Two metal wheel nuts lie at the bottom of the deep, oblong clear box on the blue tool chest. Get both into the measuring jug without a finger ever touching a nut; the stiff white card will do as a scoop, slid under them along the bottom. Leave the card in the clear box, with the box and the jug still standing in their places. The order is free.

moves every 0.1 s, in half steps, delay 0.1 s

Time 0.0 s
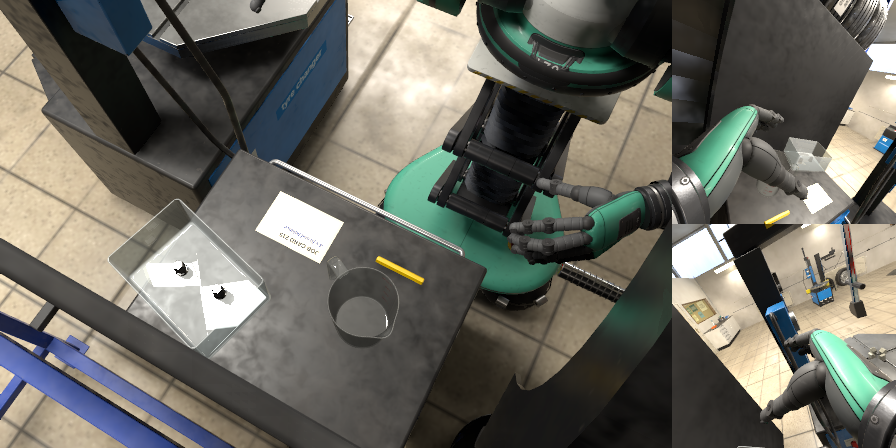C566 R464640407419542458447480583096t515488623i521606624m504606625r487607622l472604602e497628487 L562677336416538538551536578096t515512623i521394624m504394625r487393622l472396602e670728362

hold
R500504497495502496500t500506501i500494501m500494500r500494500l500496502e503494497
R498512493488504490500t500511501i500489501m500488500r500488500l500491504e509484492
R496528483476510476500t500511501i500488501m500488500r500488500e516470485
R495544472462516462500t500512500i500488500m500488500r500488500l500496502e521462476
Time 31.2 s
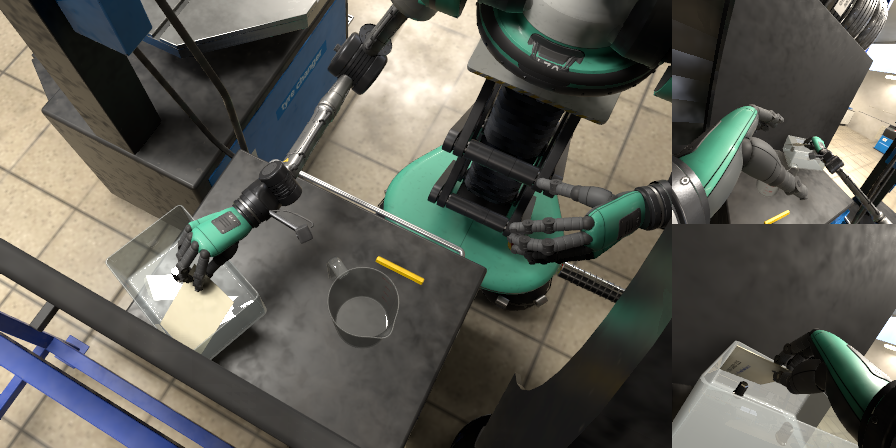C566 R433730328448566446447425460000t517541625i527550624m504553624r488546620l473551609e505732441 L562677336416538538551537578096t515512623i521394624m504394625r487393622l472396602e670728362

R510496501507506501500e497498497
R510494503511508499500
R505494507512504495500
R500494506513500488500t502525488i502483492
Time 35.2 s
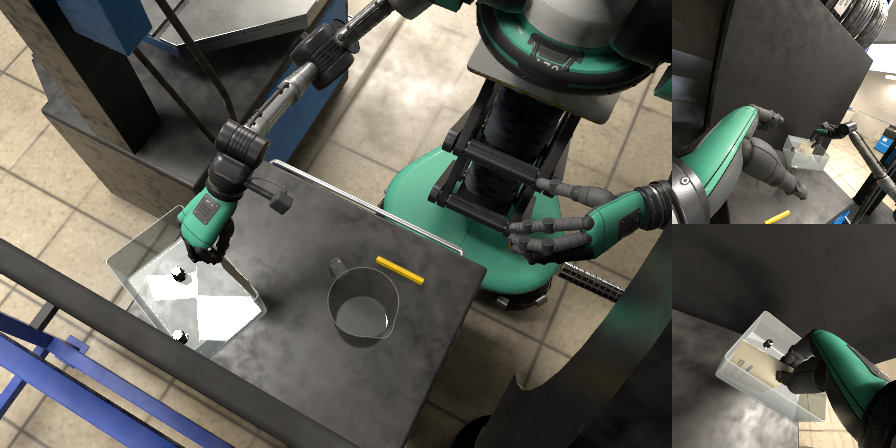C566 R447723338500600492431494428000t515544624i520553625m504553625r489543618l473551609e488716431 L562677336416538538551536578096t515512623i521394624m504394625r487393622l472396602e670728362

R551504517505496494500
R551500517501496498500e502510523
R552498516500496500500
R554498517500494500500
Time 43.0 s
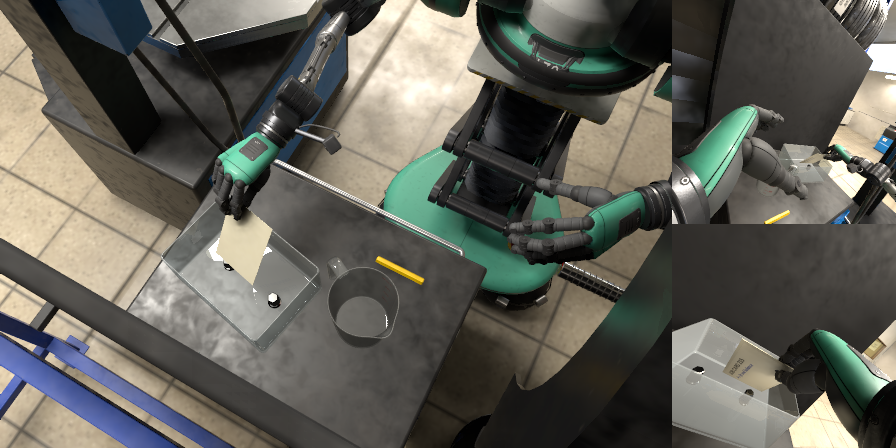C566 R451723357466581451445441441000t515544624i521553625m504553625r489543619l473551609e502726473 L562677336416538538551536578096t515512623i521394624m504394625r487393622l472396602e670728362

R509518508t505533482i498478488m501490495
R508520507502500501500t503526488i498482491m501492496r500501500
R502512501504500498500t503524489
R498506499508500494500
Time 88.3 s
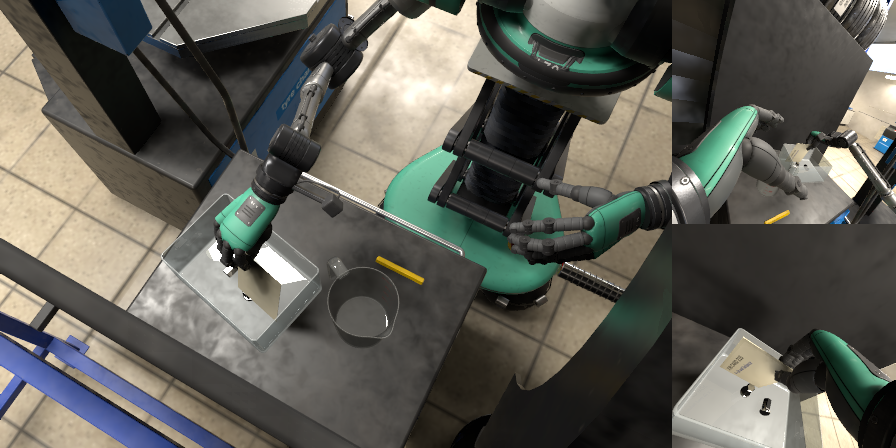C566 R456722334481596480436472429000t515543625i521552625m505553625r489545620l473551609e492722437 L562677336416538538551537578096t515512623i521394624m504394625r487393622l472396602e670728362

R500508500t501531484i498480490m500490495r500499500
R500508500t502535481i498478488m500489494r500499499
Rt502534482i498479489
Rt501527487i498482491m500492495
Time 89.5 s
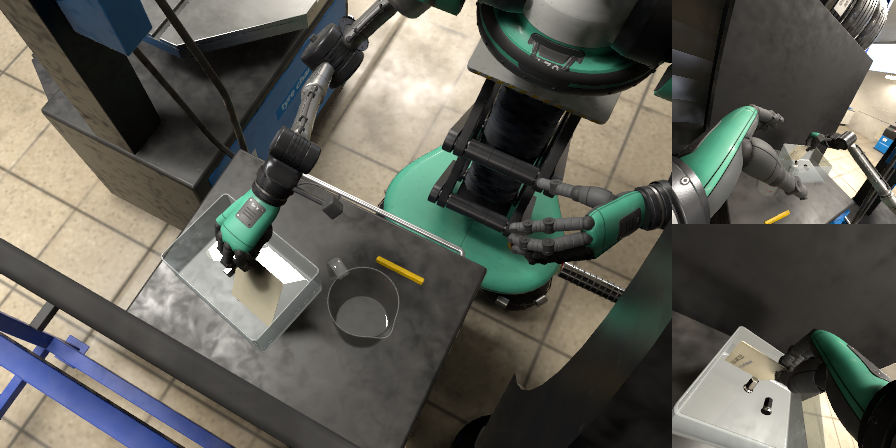C566 R456724334481596480436472429000t516543625i521552625m505553625r489544620l473551609e493722437 L562677336416538538551537578096t515512623i521394624m504394625r487393622l472396602e670728362

R502510501t501527487i497484492r500501501
R500508500
R500506500i496486493m500491495
R500506500i495488495m500490495
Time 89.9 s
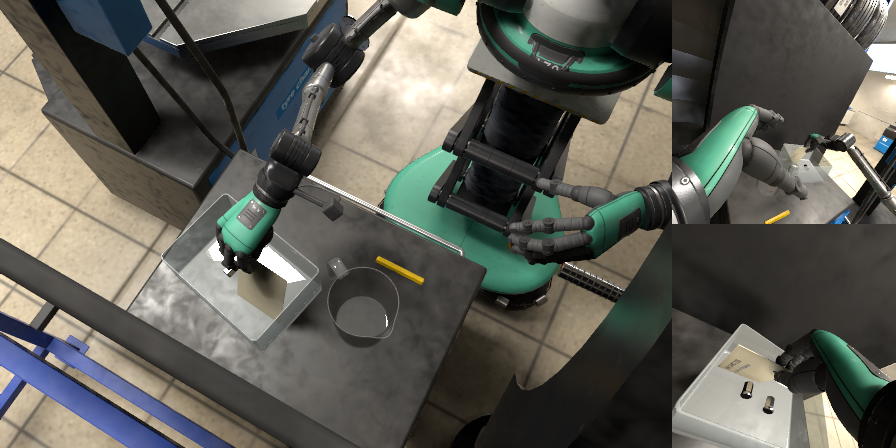C566 R456726334481596480436472428000t516542625i525551625m505554625r489545620l473551609e493723438 L562677336416538538551536578096t515512623i521394624m504394625r487393622l472396602e670728362

Ri496486493
Rt503527488i499482491m501491496r500499499
hold
hold
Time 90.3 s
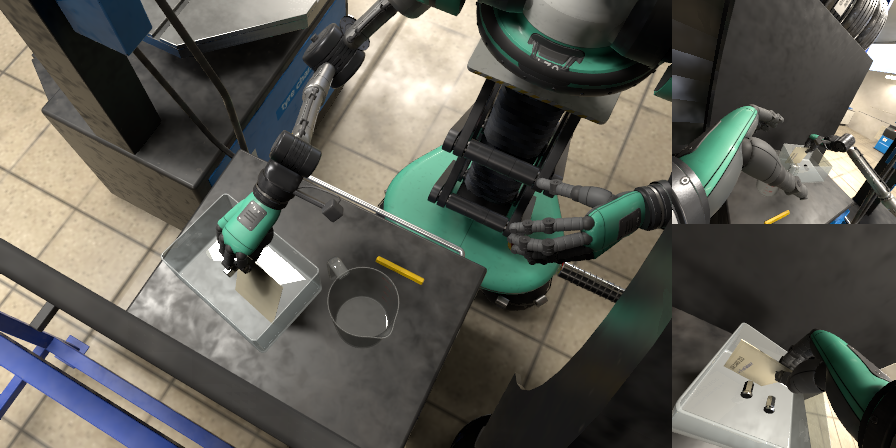C566 R456727334481596480436472428000t515543625i520552625m504553625r489544620l473551609e493723438 L562677336416538538551536578096t515512623i521394624m504394625r487393622l472396602e670728362

R496486499501504498500 Lt500497501i500503501m500504500r500504500l500503502
R490472497502510494500 Lt500491501i500509501m500509500r500510500l500507504
R482458493503520487500e488476456 Lt500488501i500511501m500512500r500512500l500509505
R478452492506530481500 Lt500488500i500512500m500512500r500512500l501509504
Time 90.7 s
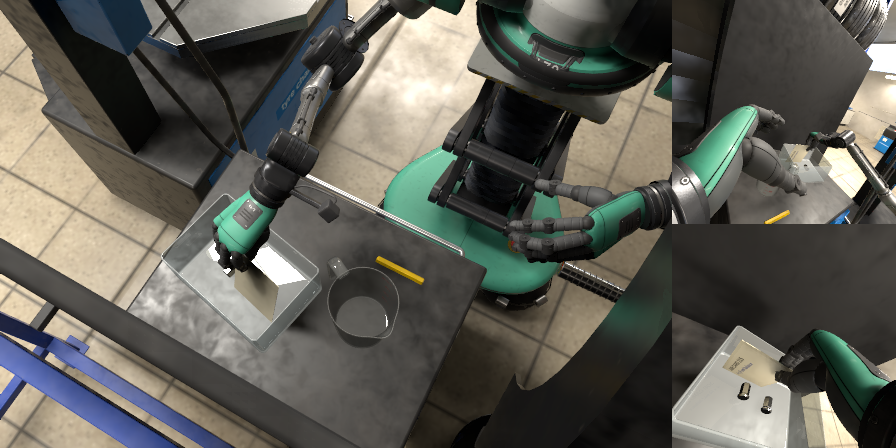C566 R455723333483597482432475431000t515543625i520552625m505553625r489544619l473551609e493722436 L562677336416538538551537578090t515506625i521401626m504400625r487400622l472400605e670728362

R479464497508540481500 Lt500489500i500511500m500512500r500512500l501510503
R483480501508546481500t504529485i499481490m500491495 Lt500488500i500511500m500512500r500512500l500509502
R485490503508550481500t505533483i499479489m500489495 Lt500487500i500511500m500512500r500512500l500510501
R483490504510550479500t505537479i498477488m500488494r500499499 Lt500488500i500511500m500512500r500512500l500512500
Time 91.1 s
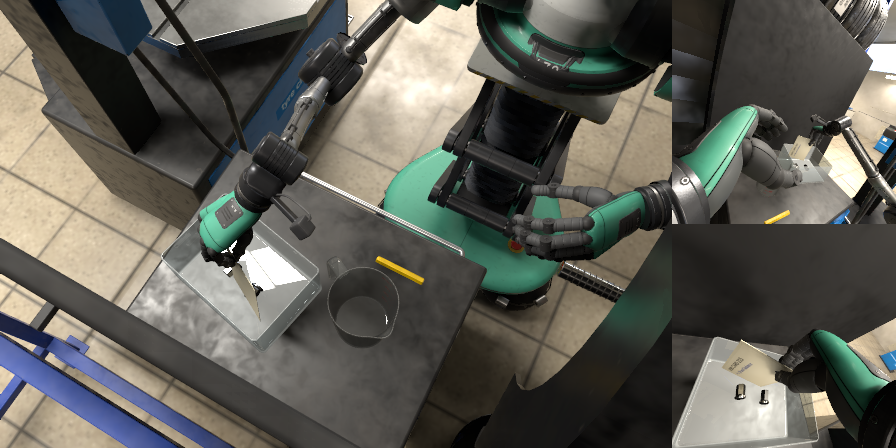C566 R451717333493599490412489454000t515543625i521552625m505553625r489544619l473551609e492716423 L562677336416538538551536578060t515491624i521416626m504416625r488416622l473413609e670728362

R483492504510550479500t505538478m500487493r500499500 Lt500490500i500510500m500507500r500505500l500510500
R483494504510550479500 Lt500491499i500505499m500503499r500505500
R484496507507550480500i497477487m501488493 Lt500501500i500502500m500502500r500502500
R481498513505550478500 Lt500501500i500501500m500501500r500503500
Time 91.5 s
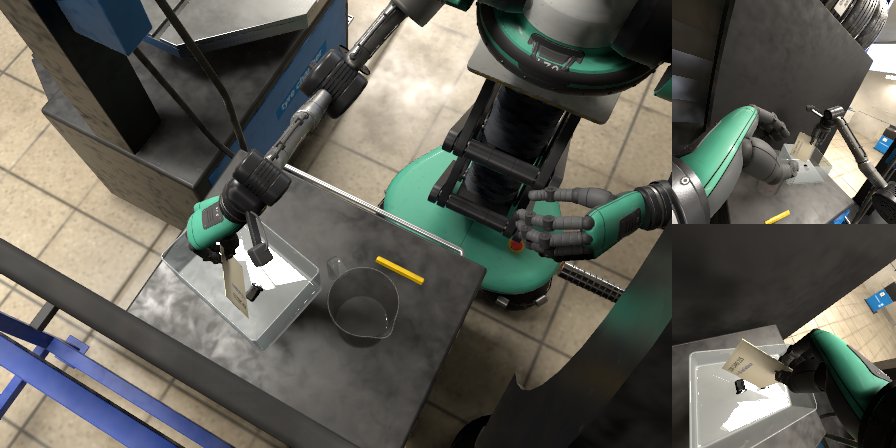C566 R448716334507600496401507488000t515543624i522552625m502553625r488543619l473551609e494709411 L562677336416538538551536578038t515478624i521427625m504425625r488425622l473424609e670728362

R480504520501550477500t506535481i497478489m503490495 Lt501486497i500509498m500504499
R480508523498548477500t504528486i498483491m502492496r500501500 Lt500499500i500501500m500502500
R479512527495548475500t503527487i498483492m502492496r500502501 Lt500492499i500504500m500503500
R478514529492548475500 Lt499507501i500496501m500500501
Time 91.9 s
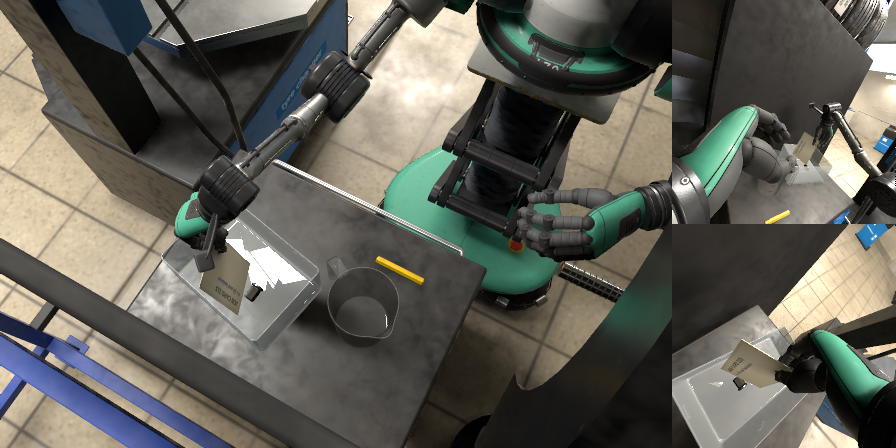C566 R444718338523597490406524523000t515543625i521552625m503553625r489544619l473551609e494703405 L562677336416538538551536578030t515474623i521430625m504428625r488427622l473425609e670728362

R478514529491546477500t504527488r500499500e519494474
R481516528491544477500e539494457
R486524525493538478500t504528486i499480490m500491495r500498499e534492463
R489528522496534480500t505532482i499478488m501490494r500501500e514492483
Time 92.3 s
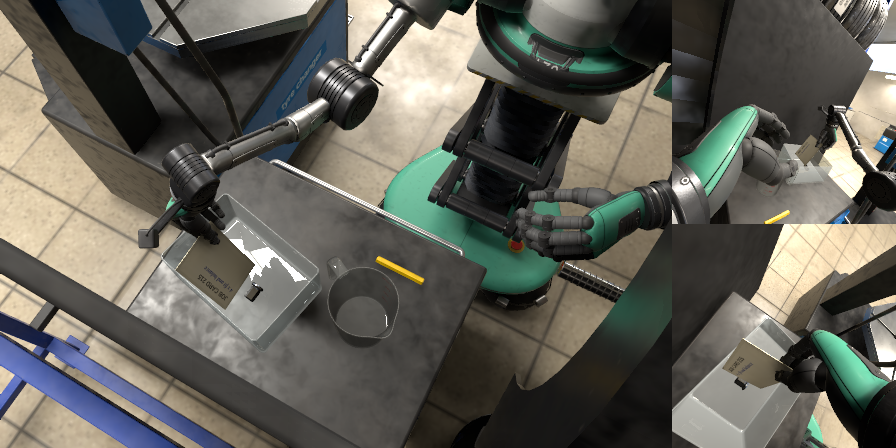C566 R440721344535590474424544549000t515543625i520553625m504553625r488543620l473551609e498701400 L562677336416538538551536578035t515478624i521428625m504428625r488427622l473425609e670728362

R491532516498522487500t504532483i498479489r500502501e505502497
R496534507t503527487i498483492m501491495
R499530502498502499500i497484492m499490495
R500520500i498483492
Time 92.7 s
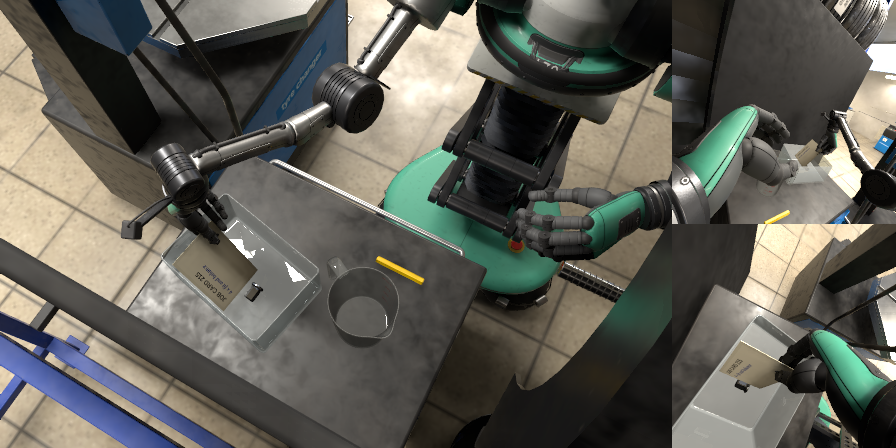C566 R438728346538586467435550557000t514543624i520552625m505554625r488545620l473551609e500701398 L562677336416538538551536578036t515479624i521428625m504428625r488427622l473425609e670728362

R500510500t505526488m500491496r500499499
Rt504527487i495487493
hold
hold
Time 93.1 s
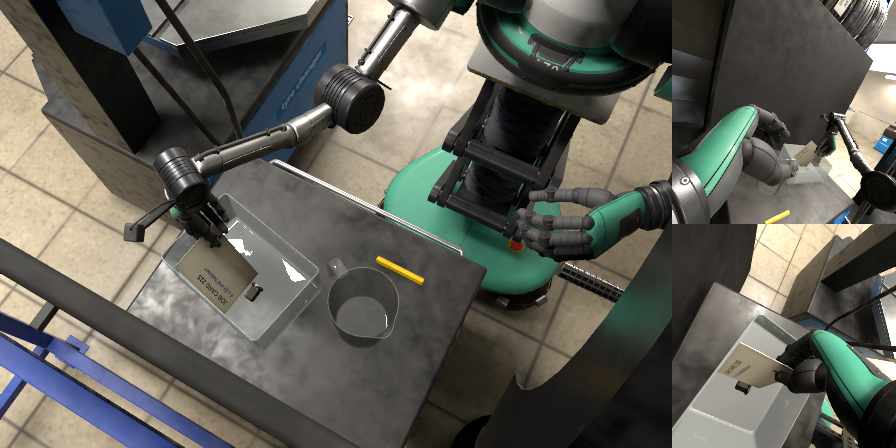C566 R438730346538586467435551557000t515543624i524552625m503554625r489544619l473551609e500702398 L562677336416538538551537578036t515479624i521428625m504428625r488427622l472425609e670728362

Ri496484493m502490495r500501500
hold
L499496502502500501500
L495490506508504507500
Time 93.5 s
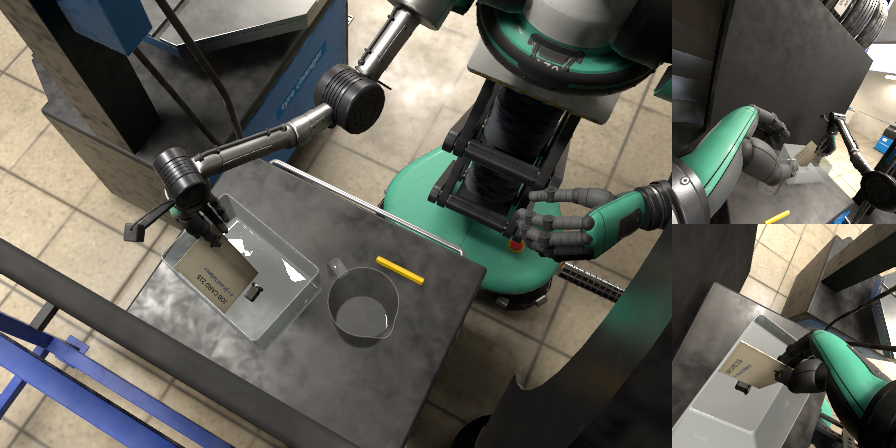C566 R438730346538586467435551557000t515543624i524552625m505554625r489545619l473551609e500702398 L562676336416538538551536578036t515479624i521428625m504428625r488427622l472425609e670728362

L488478514515508513500e493502496
L483464520524514521500e491500492
L481452526533518529500e485500490
L481440526544522535500e479504487
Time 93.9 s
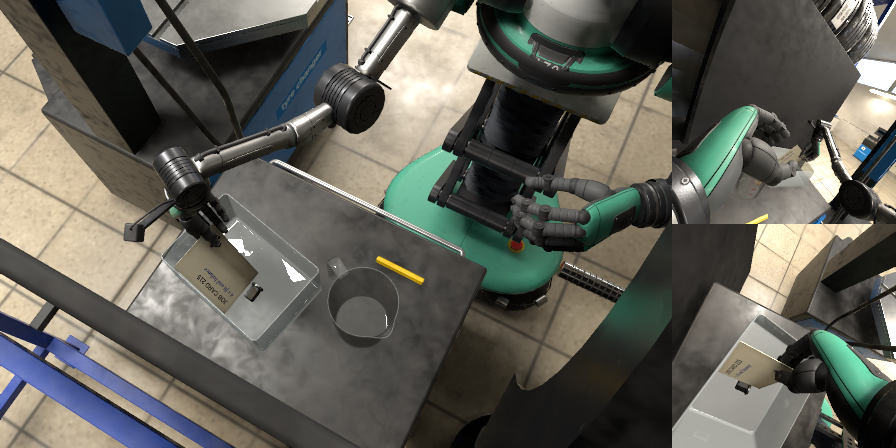C566 R438730346538586467435551557000t515543624i524552625m505554625r489545619l473551609e500702398 L559670339416523548553532578036t515479624i521428625m504428625r488427622l472425609e669728361

Rt505527487i496484492 L482428527554528538500e473504485
L486416522566534543500e469502481
L490410512577538545500e464500480
L491410498587542543500e460500479
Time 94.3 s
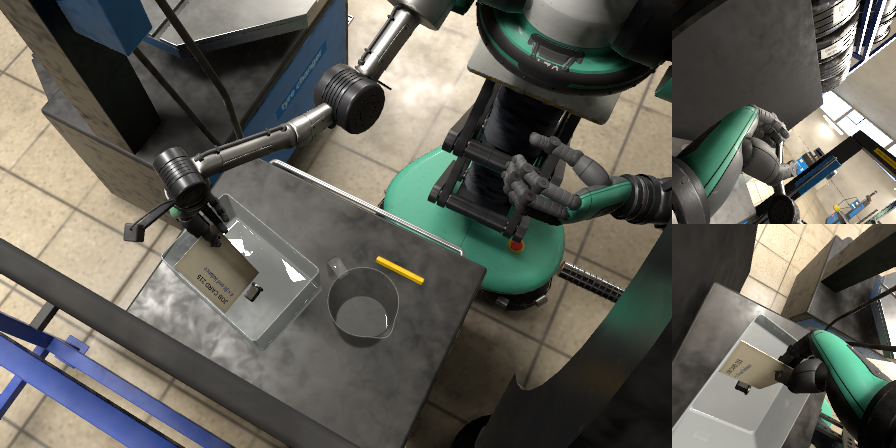C566 R438730346538586467435551557000t515543624i522552625m505554625r489545619l473551609e500702398 L556653345428476565564516576036t515479624i521428625m504428625r488427622l472425609e663729357

Rt506527487i498482491 L493414481595548542500e457496476
L489426461605552540500e456494475
L478444439615556535500e453492472
L462468425623558529500
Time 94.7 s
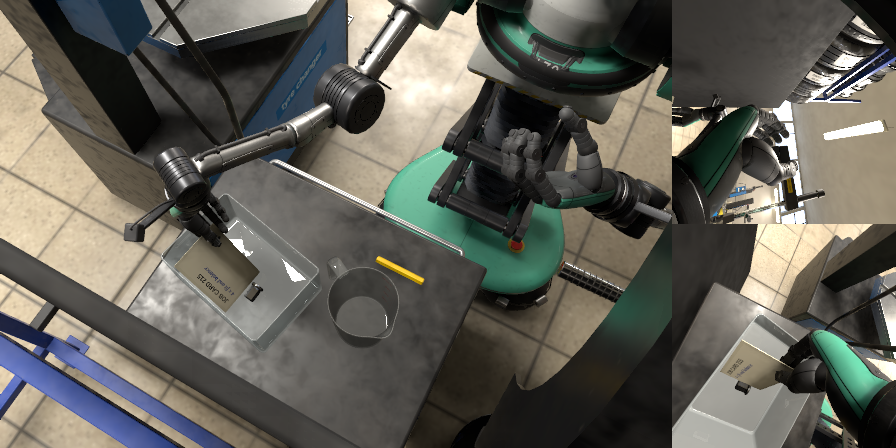C566 R438730346538586467435551557000t515543624i519552625m505554625r489545619l473551609e500702398 L556634339465418545586491550036t515479624i521428625m504428625r488427622l472425609e654728352

L441498415628558523500
L417532416632556516500
L394570427634554507500
L377606447639550498500
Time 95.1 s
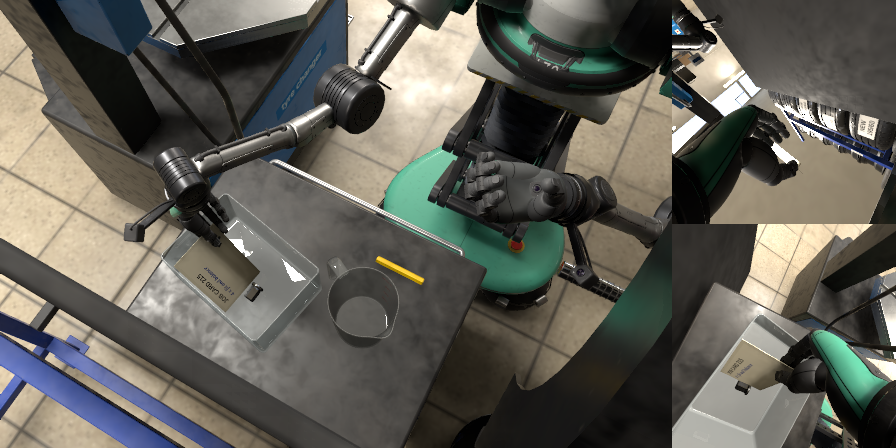C566 R438730346538586467435551557000t515543624i519552625m505554625r489545619l473551609e500702398 L542635319482407468598483495036t515479624i521428625m504428625r488427622l472425609e643725346

L372634471640544491500e444468473
L382648496637532488500e447462470
L407646513628516489500e447460473
L435632521616500491500e449464480
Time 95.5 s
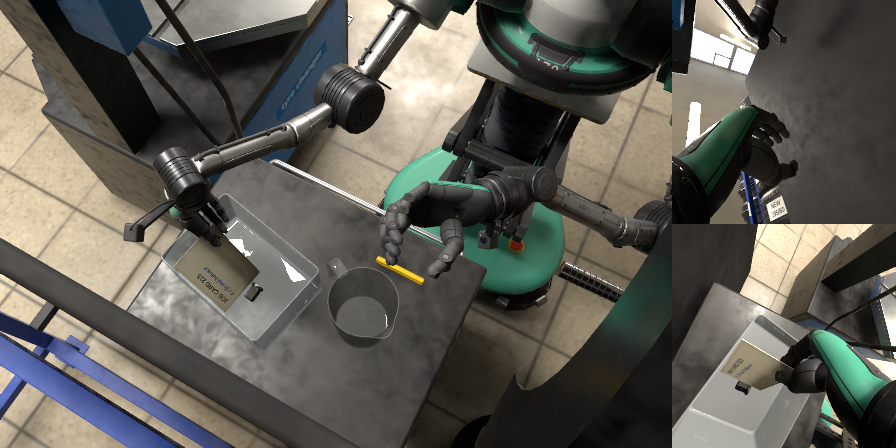C566 R438730346538586467435551557000t515543624i519552625m505554625r489545619l473551609e500702398 L516665312462473412591503459036t515479624i521428625m504428625r488427622l472425609e631719341

L459614523603486494500e451466487
L476602524590476496500e454470489
L488592526579468497500e456472493
L498584527571462497500e459474496
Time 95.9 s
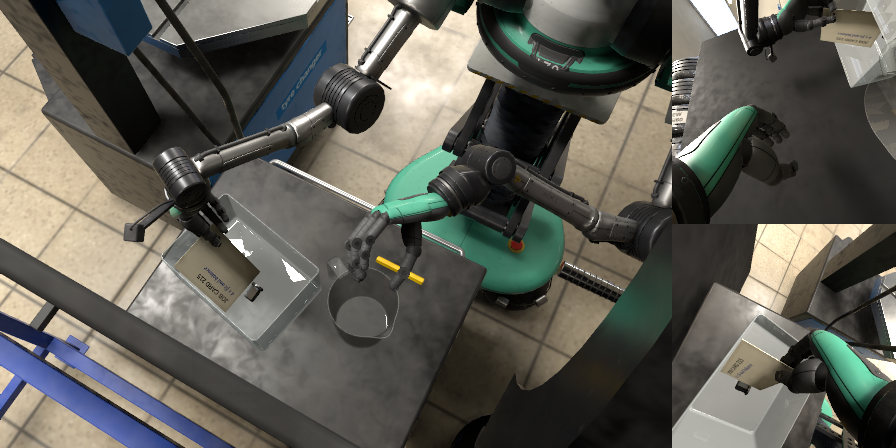C566 R438730346538586467435551557000t515543624i519552625m505554625r489545619l473551609e500702398 L508695317475545414596523485036t515479624i521428625m504428625r488427622l472425609e619711338

L505570528561460500500e462474499
L511562528551458499500e465478501
R502498501 L512550526543458500500e466478503
L515540523535460499500e469480502
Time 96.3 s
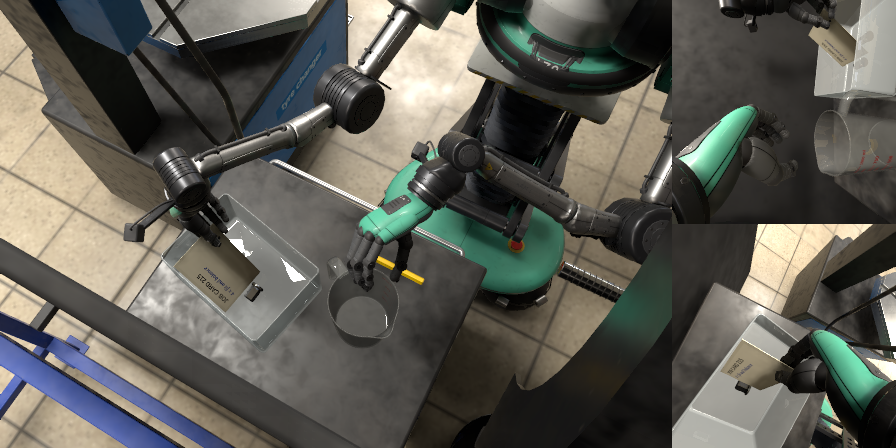C566 R438730346538586467435551557000t515543624i519552625m505554625r489545619l473551609e500702398 L510708323496573431596522518036t515479624i521428625m504428625r488427622l472425609e613708338

L516532521527464499500e475482502
L516526519520468498500e477484502
L514518515514472499500e483486501
L511512509510478501500e486490501
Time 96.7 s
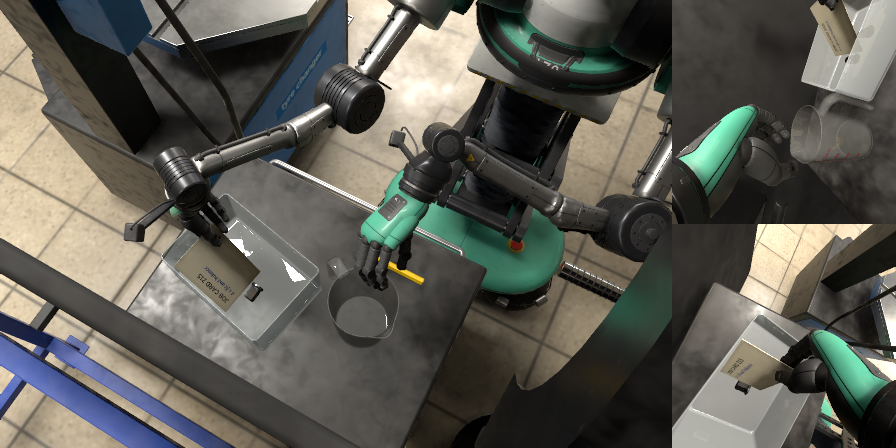C566 R438730346538586467435551557000t515543624i519552625m505554625r489545619l473551609e500702398 L514715327512584447588516545036t515479624i521428625m504428625r488427622l472425609e608704338

L508506507506484500500e492492501
L505504504
L502500501501498498500
hold
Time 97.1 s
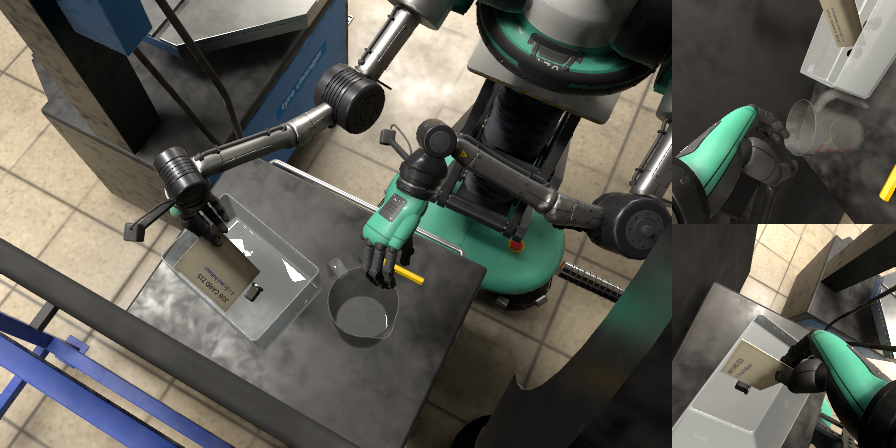C566 R438730346538586467435551557000t515543624i519552625m505554625r489545619l473551609e500702398 L516717329517586451583514554036t515479624i521428625m504428625r488427622l472425609e606702339

hold
L497508503r500501500l500501500
L495518506t501495500i500502500m500502500
Rt507527487r500499499 L492534509t500499500i500501500m500501500l500501500
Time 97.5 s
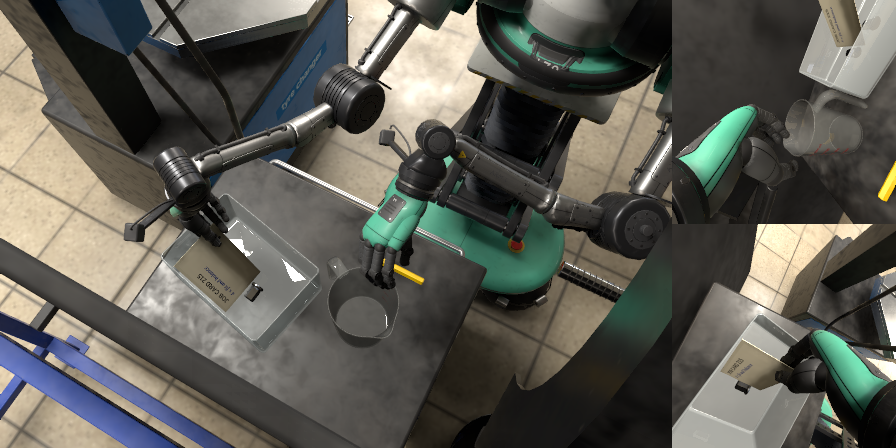C566 R438730346538586467435551557000t515543624i519552625m505554625r489545619l473551609e500702398 L516718329517586451583514554036t515479624i521428625m504428625r488427622l472425609e606702339

L492546506500500503500t501496500i500502500m500502500
L496550502t500502500i500499500m500499500
L500544500500500500500t500499500i500502500m500503500r500503500l500503500
L501532498t500498500m500501500r500504500l500504500
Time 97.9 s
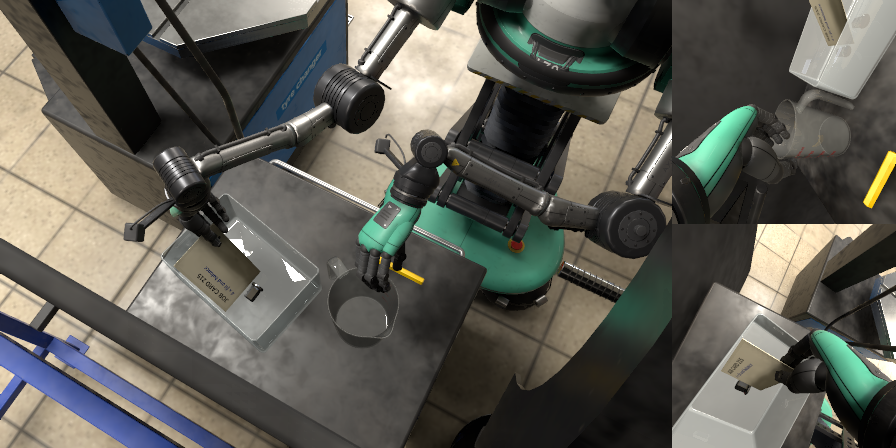C566 R438730346538586467435551557000t515543624i519552625m505553625r489544618l473551609e500702398 L514727330517586452583514554032t515476624i521429625m504429625r488428622l472426609e606706341

L501520498t501485497i500508499m500505499
L501510498t500498500i500502500m500502500l500502500
Lt501490498i500506499m500504499
Lt499506502i500498501m500499501
